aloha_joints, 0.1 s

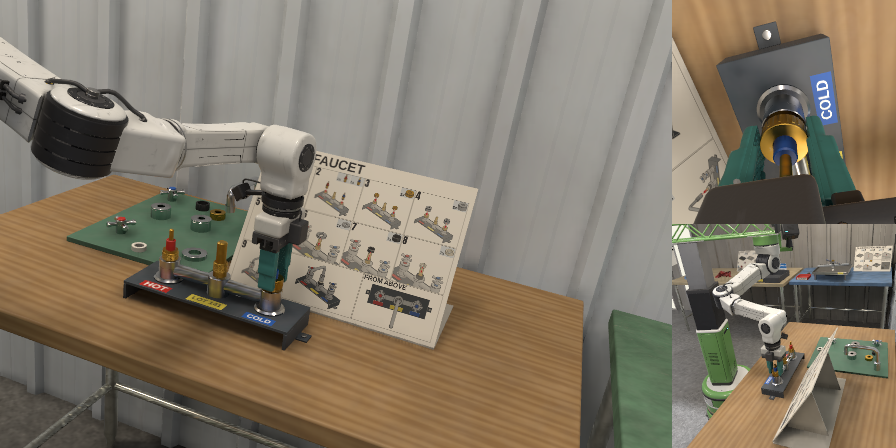R joints 125 78 -100 98 76 -83 83, 400 -546 97, -1 0 -100, -95 32 1, 36. Torso joints 508. Base. Camera -639 -658 606, 94 2 -35, 7 -99 14
[2.190, 1.355, -1.739, 1.714, 1.330, -1.444, 1.457, 0.38, 0.508, 0.000, 0.000, 0.000]

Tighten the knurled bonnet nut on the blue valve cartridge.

[2.195, 1.315, -1.701, 1.708, 1.300, -1.486, 1.886, 0.00, 0.508, 0.000, 0.000, 0.000]
